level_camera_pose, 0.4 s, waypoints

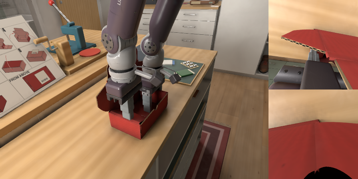R 39 394 520, -2 100 -2, 55 3 83, 64. L -43 332 394, -1 100 0, 56 0 83, 0. Base. Camera 407, -4 53 84, 100 7 0
R510598380498600498555503583064 L489583348499600500556500583000 B500500500

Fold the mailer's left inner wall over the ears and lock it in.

R510601380500600500556500583064 L489586349495600493556509583000
